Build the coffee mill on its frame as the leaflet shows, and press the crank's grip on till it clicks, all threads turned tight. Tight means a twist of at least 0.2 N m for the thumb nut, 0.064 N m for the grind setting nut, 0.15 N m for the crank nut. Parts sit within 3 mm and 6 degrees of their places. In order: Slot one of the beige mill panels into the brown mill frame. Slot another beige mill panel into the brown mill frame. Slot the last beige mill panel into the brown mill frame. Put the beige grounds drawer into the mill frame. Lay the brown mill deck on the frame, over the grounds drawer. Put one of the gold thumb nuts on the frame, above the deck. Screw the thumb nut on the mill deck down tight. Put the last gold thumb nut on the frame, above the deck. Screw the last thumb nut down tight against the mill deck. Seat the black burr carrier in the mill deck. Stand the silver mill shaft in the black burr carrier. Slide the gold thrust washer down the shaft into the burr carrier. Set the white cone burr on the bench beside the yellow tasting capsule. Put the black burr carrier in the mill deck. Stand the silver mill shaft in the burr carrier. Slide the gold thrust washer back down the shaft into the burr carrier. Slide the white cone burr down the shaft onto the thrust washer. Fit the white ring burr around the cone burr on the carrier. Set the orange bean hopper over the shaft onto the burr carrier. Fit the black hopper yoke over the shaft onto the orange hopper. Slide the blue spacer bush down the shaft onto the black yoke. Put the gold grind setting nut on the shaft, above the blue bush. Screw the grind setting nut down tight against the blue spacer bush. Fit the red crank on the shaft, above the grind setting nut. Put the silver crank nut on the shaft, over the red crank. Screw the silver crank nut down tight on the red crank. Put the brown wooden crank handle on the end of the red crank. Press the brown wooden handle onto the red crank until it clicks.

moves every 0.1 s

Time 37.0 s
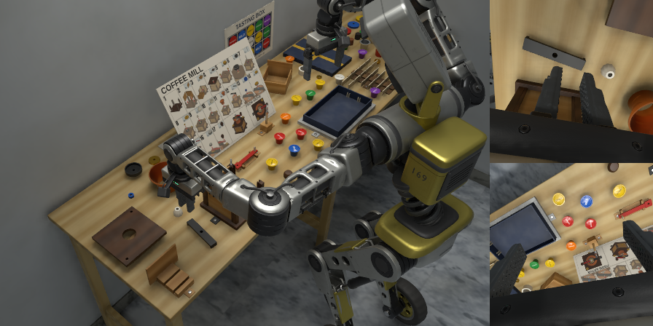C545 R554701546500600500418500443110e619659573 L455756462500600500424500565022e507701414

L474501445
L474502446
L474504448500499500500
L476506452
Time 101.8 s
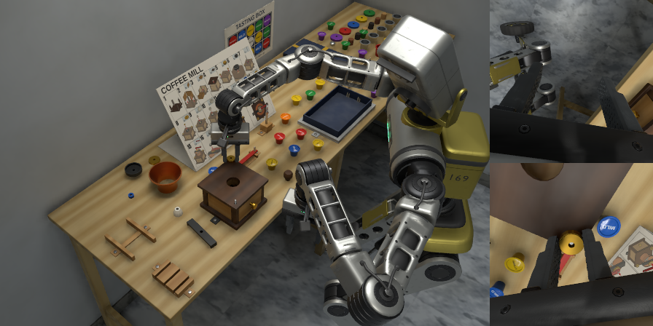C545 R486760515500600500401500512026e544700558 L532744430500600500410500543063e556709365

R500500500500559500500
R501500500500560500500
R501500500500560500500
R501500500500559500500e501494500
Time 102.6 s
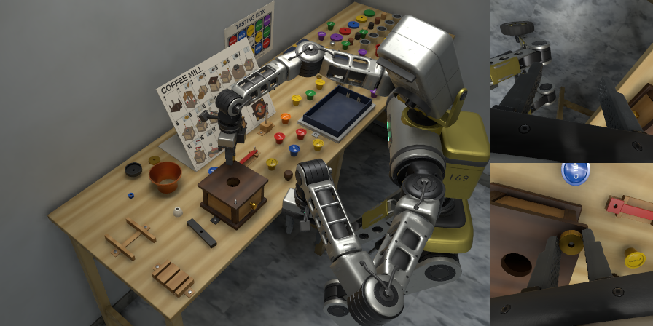C545 R486760515500600500533500594026e544697557 L532744430500600500410500543063e556709365

R501500500500560500500
R501500500500559500500
R501500500500559500500
R501500500500559500500e500493497
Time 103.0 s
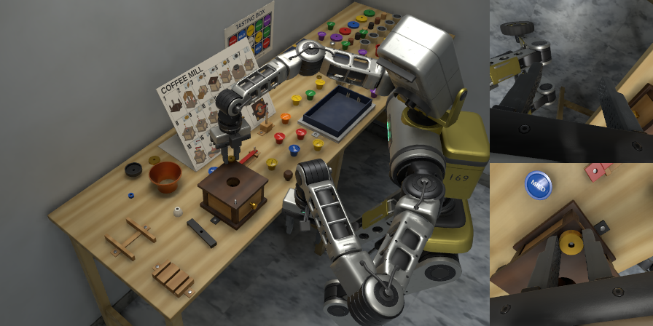C545 R486760515500600500594500533026e544696557 L532744430500600500410500543063e556709365

R501500499500560500500
R500500499500560500500
R500500500499555500500
R500500500499534500500
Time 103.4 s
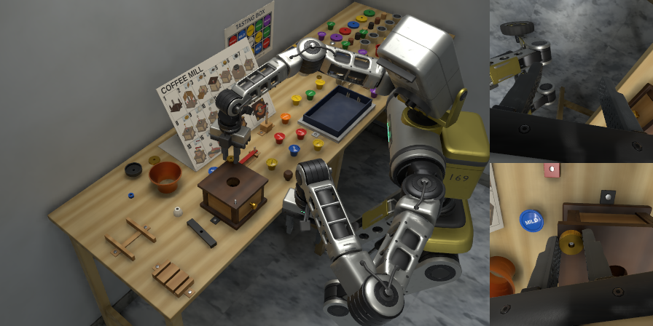C545 R486760515500600500586500449026e545693556 L532744430500600500410500543063e556709365

R500500500500512500500
hold
hold
R500500500500500500510
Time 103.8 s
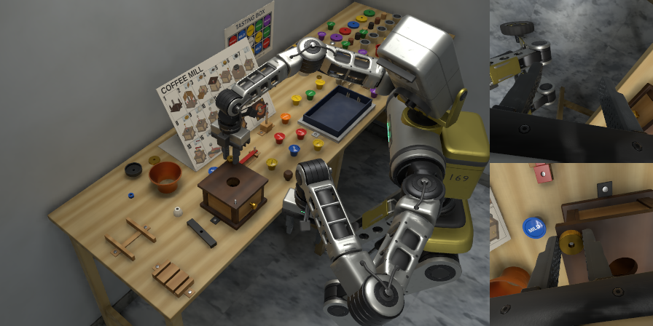C545 R486760515500600500580500440026e545693556 L532744430500600500410500543063e556709365

R500500500500500500508
hold
hold
R500500500500496500500
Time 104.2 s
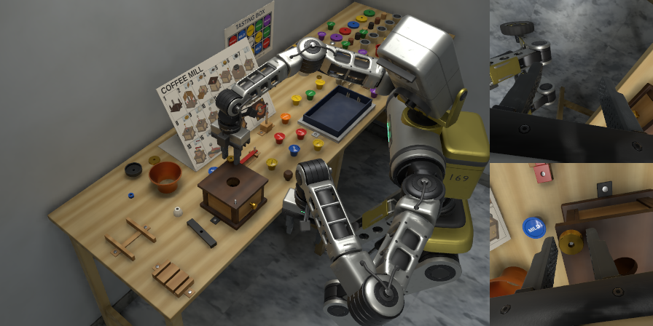C545 R486760515500600500580500440034e545693556 L532744430500600500410500543063e556709365

R500500500500475500500
R500500500500453500500
R500500500500443500500
R500500500500441500500
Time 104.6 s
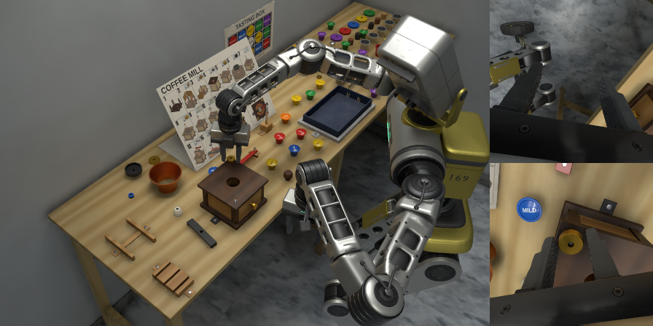C545 R486760515500600500600500494034e544695557 L532744430500600500410500543063e556709365

R500500500500441500500
R500501500500441500500
R500500500500441501500
R500500500500440500500
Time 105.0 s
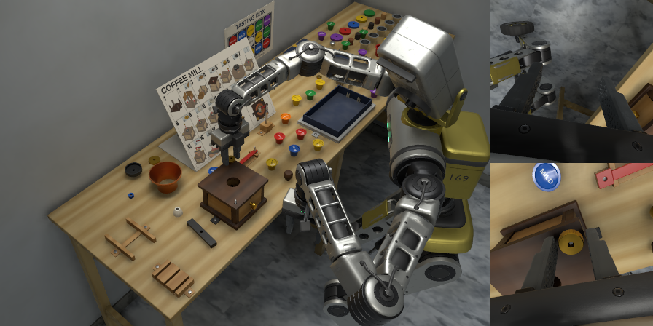C545 R486760515500600500567500574034e544697557 L532744430500600500410500543063e556709365

R500500500500440500500
R500500499500441500500
R500500500500441500500
R500500500500440500500
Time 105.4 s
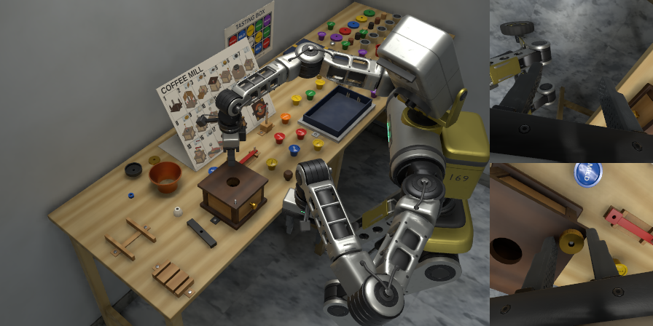C545 R486760515500600500484500599034e544699558 L532744430500600500410500543063e556709365

R500500500500440500500e500500500
R500500500500441500500
R500500500500441500500
R500501500500441500500
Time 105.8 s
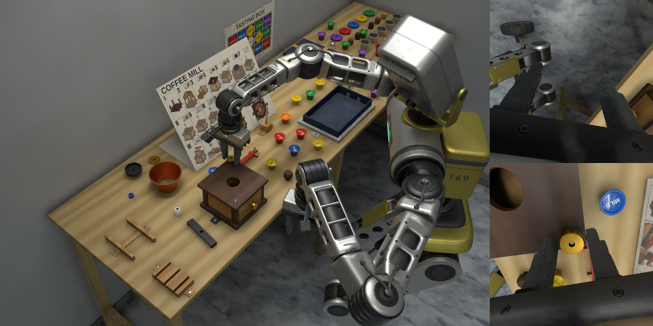C545 R486760515500600500413500549034e544700558 L532744430500600500410500543063e556709365

R500500500499441500500
R500499500500440500500
R500500500500440500500
R500501500500441500500
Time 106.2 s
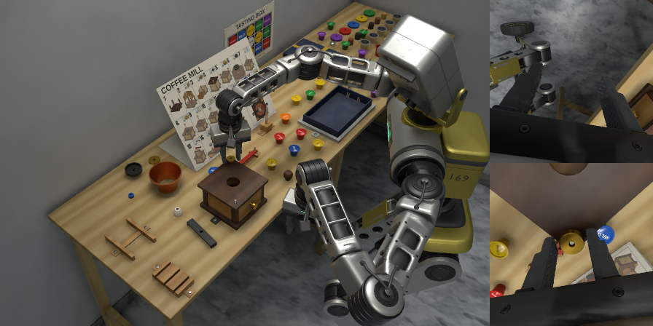C545 R486760515500600500407500462034e544701558 L532744430500600500410500543063e556709365

R500500500500441500500
R500500500500441500500
R500500500500441500500
R500500500500440500500
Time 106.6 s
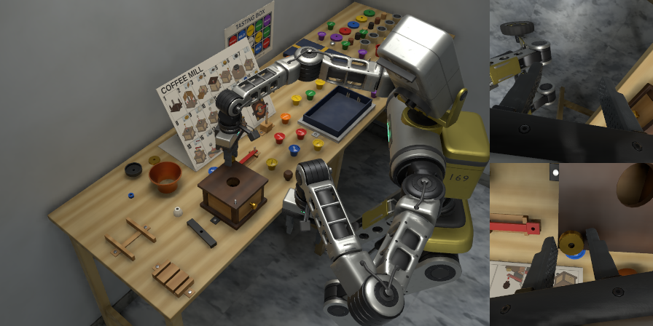C545 R486760515500600500471500404034e544702558 L532744430500600500410500543063e556709365

R500500500500440500500
R500500500500445500466
R500500500500466500500
R500500500500488500500
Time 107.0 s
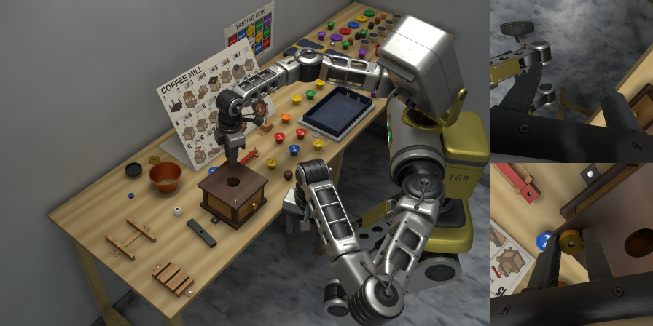C545 R486760515500600500543500410026e544703558 L532744430500600500410500543063e556709365

R500500500500498500500
R500500500500504500500
R500500500500525500500
R500500500500547500500e500494499
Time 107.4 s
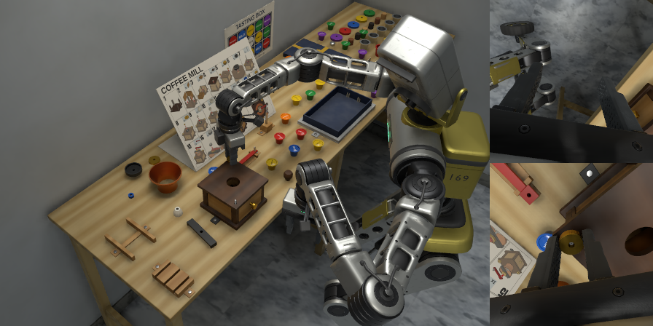C545 R486760515500600500530500405026e544703558 L532744430500600500410500543063e556709365

R500500500500557500500
R500500500500559500500
R500500500500560500500
R500500500500560500500
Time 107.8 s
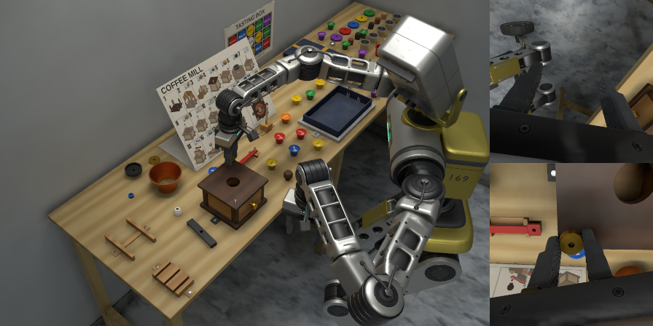C545 R486760515500600500446500416026e544701558 L532744430500600500410500543063e556709365

R500500500500559500500
R500500500500559500500
R500500500500560500500
R500500500500560500500
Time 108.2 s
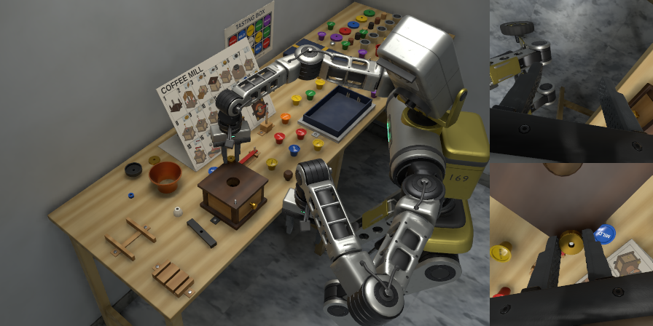C545 R486760515500600500401500490026e544701558 L532744430500600500410500543063e556709365

R500500500500559500500
R500500500500559500500
R500500500500560500500
R501500500500560500500
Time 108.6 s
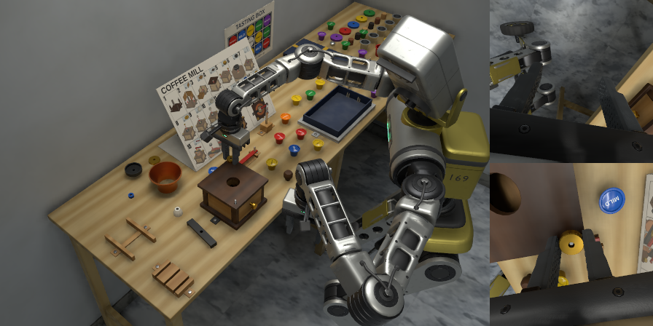C545 R486760515500600500430500571026e544700558 L532744430500600500410500543063e556709365

R501500500500559500500e501494500
R501500500500559500500
R501500500500559500500
R501500500500559500500
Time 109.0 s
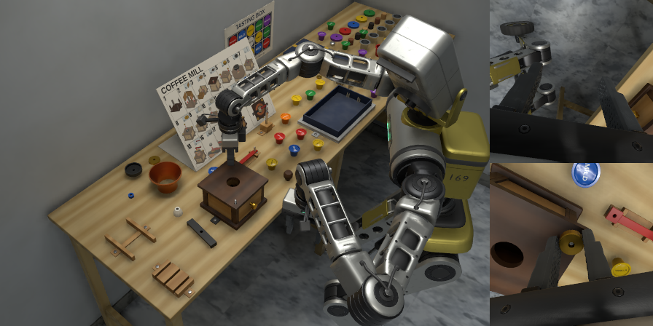C545 R486760515500600500511500599026e544698557 L532744430500600500410500543063e556709365

R501500500500560500500
R501500500500560500500
R501500500500559500500
R501500500500559500500
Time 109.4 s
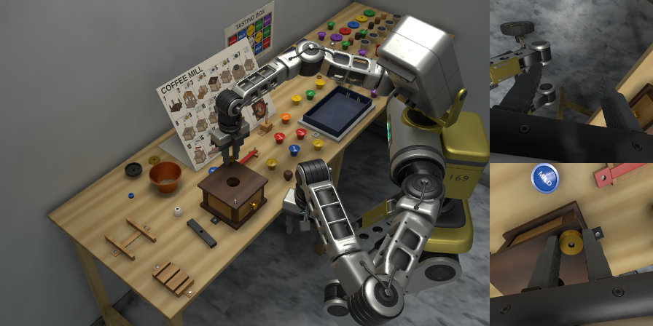C545 R486760515500600500585500553026e544696557 L532744430500600500410500543063e556709365

R501500500500560500500
R500500500499560500500e501493499
R500500500500559500500
R500500500500555500500
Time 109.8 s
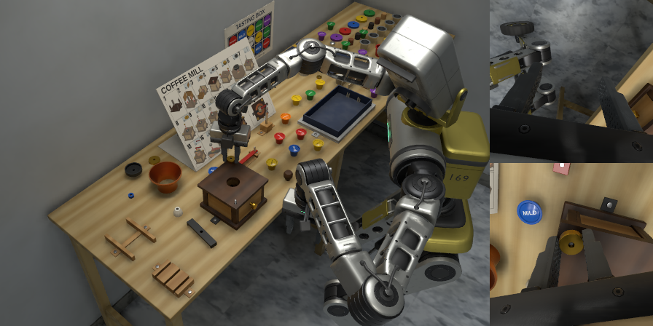C545 R486760515500600500594500467026e544694556 L532744430500600500410500543063e556709365

R500500500500535500500
hold
R500500500500502500500
hold
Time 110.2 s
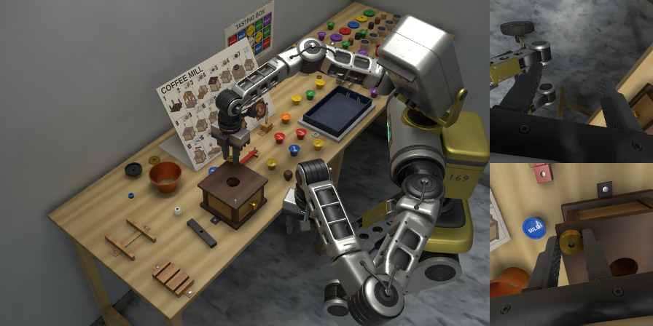C545 R486760515500600500580500440026e545693556 L532744430500600500410500543063e556709365

hold
R500500500500500500510
R500500500500500500508
hold
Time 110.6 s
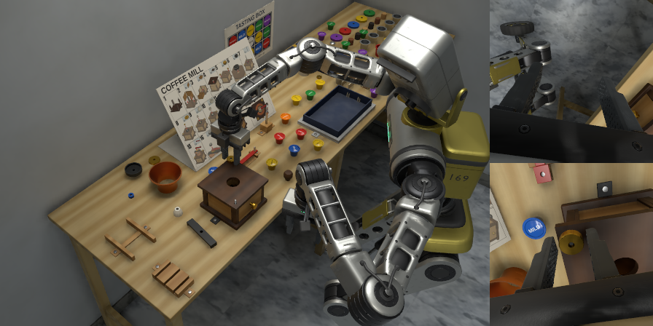C545 R486760515500600500580500440034e545693556 L532744430500600500410500543063e556709365

hold
R500500500500495500500
R500500500500475500500
R500500500500453500500
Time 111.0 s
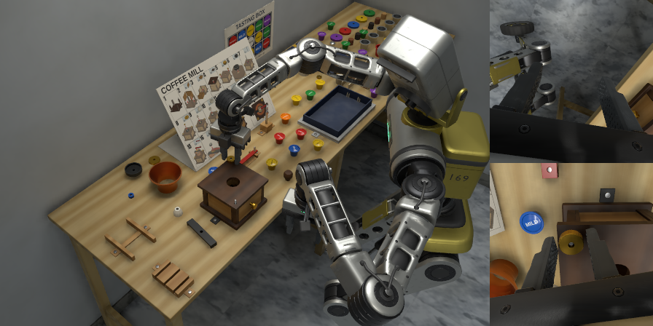C545 R486760515500600500593500462034e544694556 L532744430500600500410500543063e556709365

R500500500500443500500
R500500500500441500500
R500500500500441500500
R500500500500441500500
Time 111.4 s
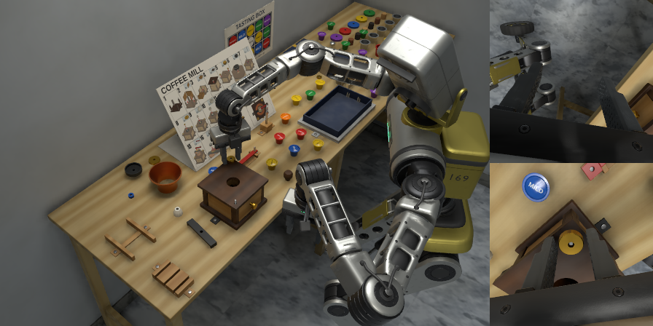C545 R486760515500600500588500548034e544696557 L532744430500600500410500543063e556709365

R500500500500440500500
R500500500500440500500
R500500500500441500500
R500500500500441500500
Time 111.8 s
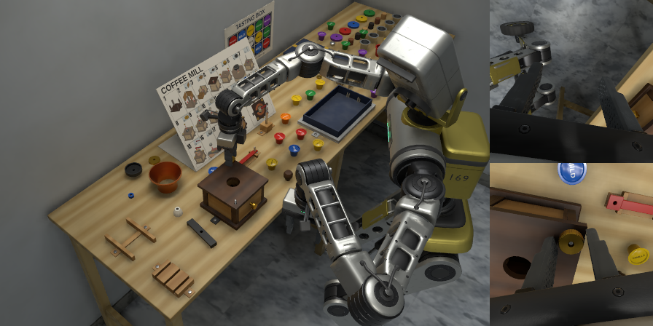C545 R486760515500600500517500598034e544698557 L532744430500600500410500543063e556709365

R500500500500440500500
R500501500500440500500
R500501500500441500500
R500500500500441500500
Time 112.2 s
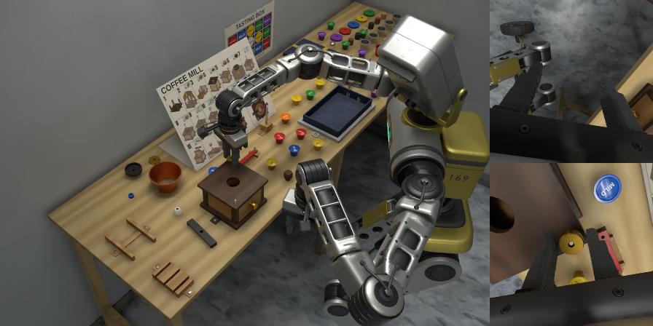C545 R486760515500600500434500575034e544700558 L532744430500600500410500543063e556709365

R500499500499441500500
R500500500500441500500e500499500
R500501500500440500500
R500500499500440500500
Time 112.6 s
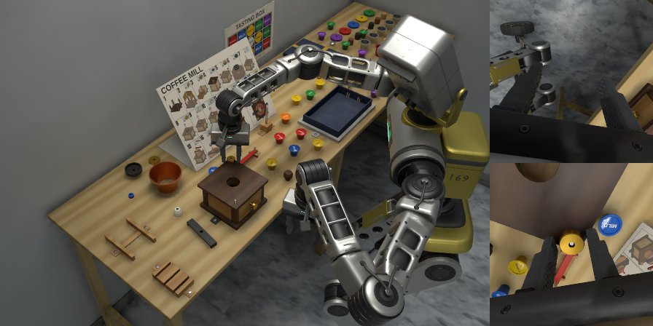C545 R486760515500600500400500495034e544700558 L532744430500600500410500543063e556709365

R500500500500441500500
R500500500500441500500
R500500500500441500500
R500500500500440500500
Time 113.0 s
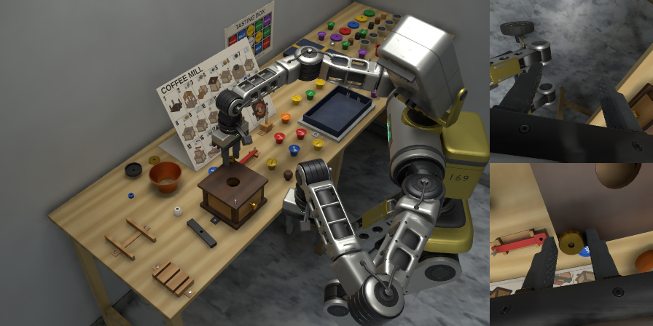C545 R486760515500600500441500419034e544702558 L532744430500600500410500543063e556709365

R500500500500440500500
R500500500500441500500
R500500500500441500500
R500500500500445500466
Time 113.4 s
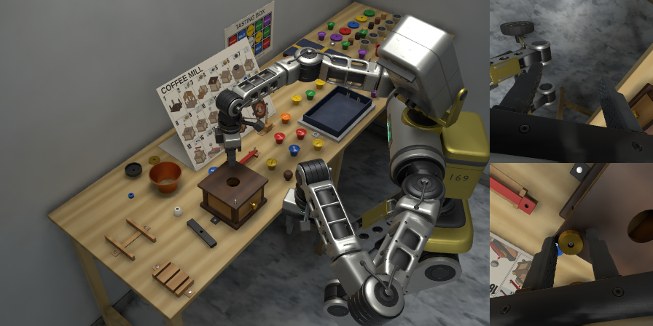C545 R486760515500600500526500403034e544703558 L532744430500600500410500543063e556709365

R500500500500466500500
R500500500500488500500
hold
R500500500500504500500
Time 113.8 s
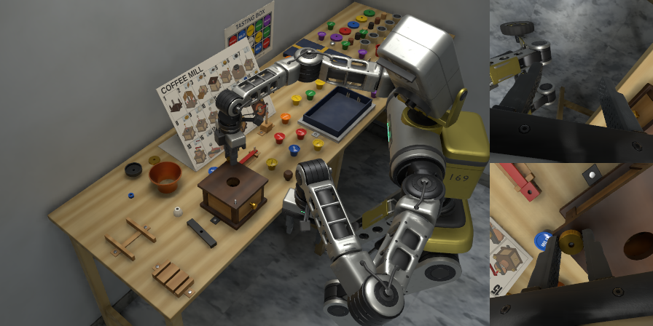C545 R486760515500600500544500410026e544703558 L532744430500600500410500543063e556709365

R500500500500525500500
R500500500500547500500
R500500500500557500500
R500500500500559500500e500495499
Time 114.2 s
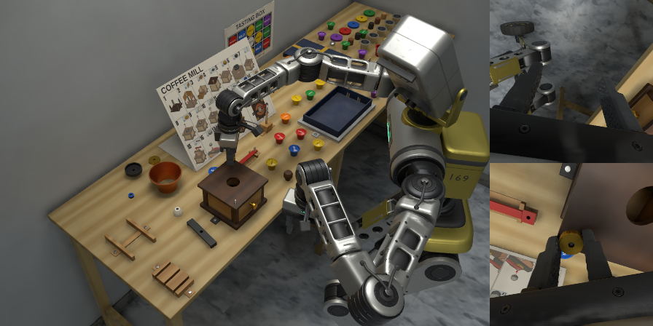C545 R486760515500600500477500403026e544703558 L532744430500600500410500543063e556709365

R500500500500559500500
R500500500500559500500
R500500500500560500500
R500500500500560500500
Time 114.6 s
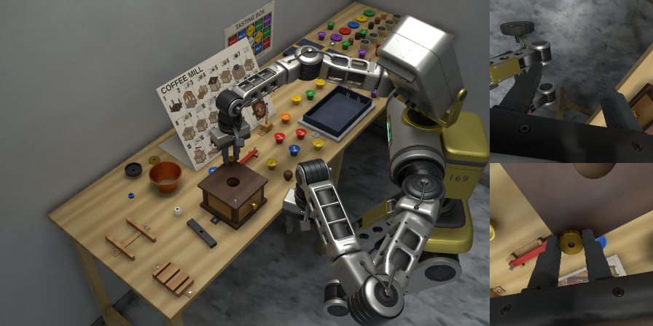C545 R486760515500600500410500457026e544701558 L532744430500600500410500543063e556709365

R500500500500559500500
R500500500500559500500
R500500500500560500500
R500500500500560500500
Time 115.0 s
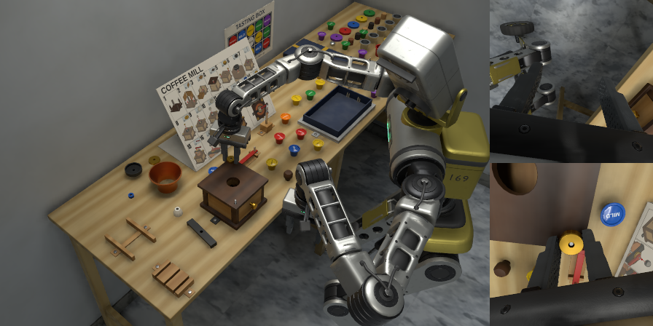C545 R486760515500600500410500544026e544701558 L532744430500600500410500543063e556709365

R500500500500559500500
R500500500500559500500e501495500
R500500500500560500500
R500500500500560500500
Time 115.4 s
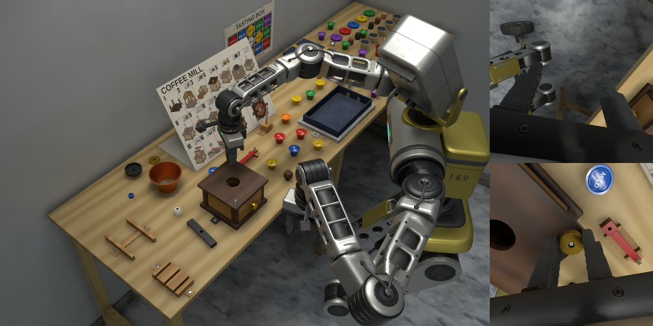C545 R486760515500600500478500598026e544699558 L532744430500600500410500543063e556708365

R500500500500559500500
R501500500500559500500
R501500500500560500500
R500500500500560500500e501492498
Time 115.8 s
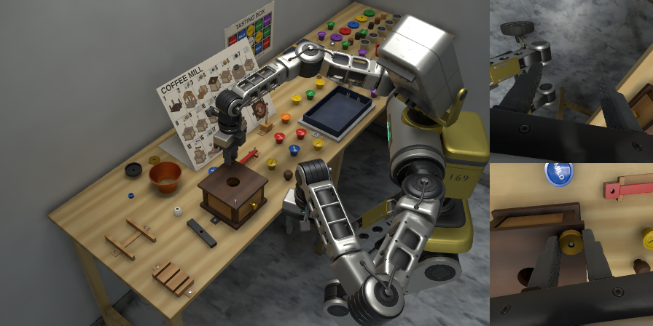C545 R486760515500600500563500578026e544698557 L532744430500600500410500543063e556709365

R500500500500559500500
R500500500500559500500
R500500500500560500500
R500500500500560500500
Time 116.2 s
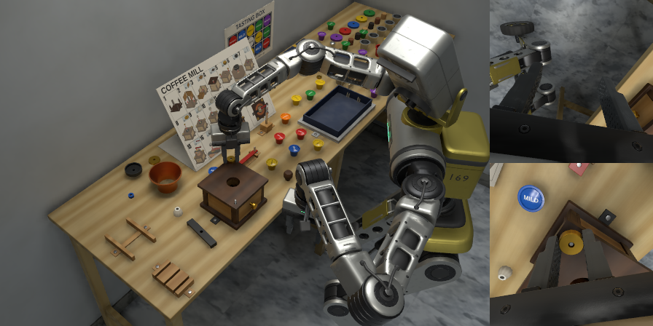C545 R486760515500600500600500500026e544695556 L532744430500600500410500543063e556709365

R500500500500559500500
R500500500500555500500
R500500500500535500500
hold
